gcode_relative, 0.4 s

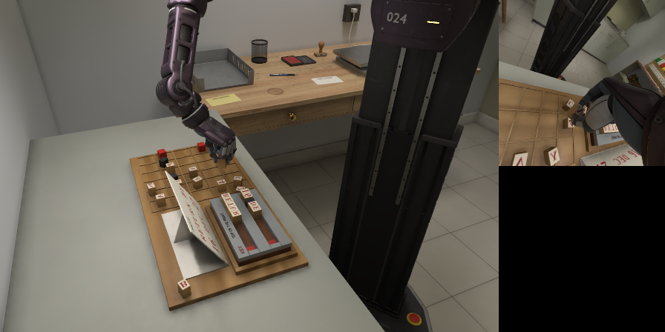R 263 -336 93, 0 0 -100, -40 91 0, 7, tips 13 25 104, 14 52 105, 5 38 53, -8 35 47, -18 35 43. Base. Camera 874 130 591, -70 -44 -56, -54 84 0

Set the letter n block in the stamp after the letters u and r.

G91 G1 X72.2 Y74.3 Z-0.5 A0.2 B0.0 C16.7 S0.0
